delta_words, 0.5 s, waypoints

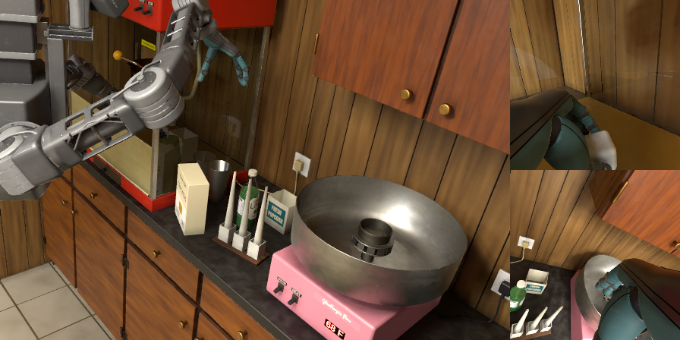R -36 422 1348, 0 100 0, 97 0 26, 96, tips 15 -12 123, 21 106 124, 4 106 125, -13 107 122. L -294 936 2094, 43 81 39, 33 26 -91, 33, tips 16 -20 125, 21 -69 125, 3 -68 126, -12 -63 121. Base. Camera 997, 6 46 89, 99 -13 0

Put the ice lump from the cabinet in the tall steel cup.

R right 0 L left 4 up 50 near 120 tipnear 5 ccw 4 tipleft 1 close 14t500477494i499514497m500508498r500501500 B500500500
